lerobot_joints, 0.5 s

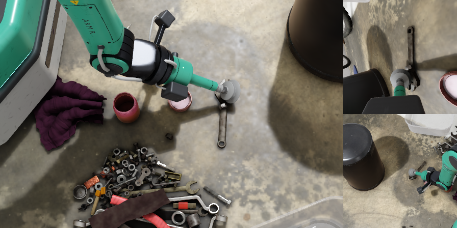R joints 12 80 30 65 -13 -47 91, 622 -70 16, 79 0 -62, -62 -1 -79, 40. Torso joints 115. Camera 570 -417 895, -8 32 -94, 99 9 -5
{"j1.pos": 11.7, "j2.pos": 80.4, "j3.pos": 29.9, "j4.pos": 64.5, "j5.pos": -13.1, "j6.pos": -46.8, "j7.pos": 91.3, "grip.pos": 100, "t1.pos": 114.6}

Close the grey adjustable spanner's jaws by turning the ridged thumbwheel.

{"j1.pos": 10.8, "j2.pos": 79.7, "j3.pos": 30.9, "j4.pos": 65.5, "j5.pos": -12.1, "j6.pos": -47.8, "j7.pos": 91.0, "grip.pos": 100, "t1.pos": 114.3}
